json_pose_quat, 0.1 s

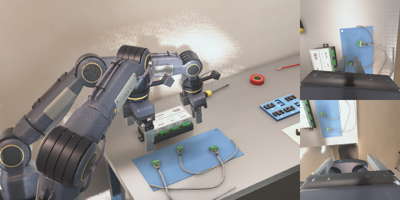R 372 -63 1167, 0 0 -100, 0 -100 0, 110. L 671 125 977, 13 -3 -99, -17 -98 0, 25. Camera 44 -860 1892, 34 74 -58, 89 -45 -5
{"right": {"position": [0.372, -0.063, 1.167], "rotation": [0.000, 1.000, -0.001, -0.001], "gripper": 0.110}, "left": {"position": [0.671, 0.125, 0.977], "rotation": [0.007, 0.994, -0.086, 0.064], "gripper": 0.025}}

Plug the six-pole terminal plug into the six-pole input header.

{"left": {"position": [0.691, 0.089, 0.947], "rotation": [0.007, 0.992, -0.104, 0.077]}}
